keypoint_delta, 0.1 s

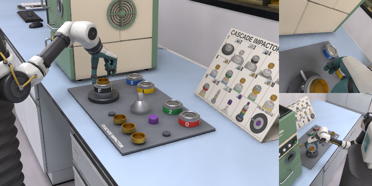R -139 483 1299, 0 100 0, 56 0 83, 86, tips 15 -4 125, 24 97 126, 6 97 125, -10 41 66, -21 39 58. Base. Camera 581, 0 39 92, 100 0 0

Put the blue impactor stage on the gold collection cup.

R509481513499501502502500499t500500500i500499500m500499500r500500501l500500502 B500500500
